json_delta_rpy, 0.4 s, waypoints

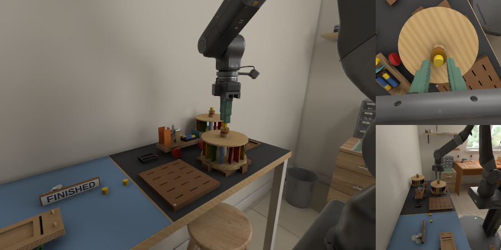R 492 -142 965, 0 0 -100, -87 49 0, 25. Base. Camera 93 339 1117, 75 -60 -28, -63 -78 0

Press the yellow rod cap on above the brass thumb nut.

{"arm": {"position": {"x": -0.3, "y": 0.2, "z": 1.7}, "rotation": {"roll": -0.1, "pitch": 0.1, "yaw": 0.0}, "grip": 0.00}, "base": {"forward": -0.1, "left": -0.1, "turn_left": 0.0}}
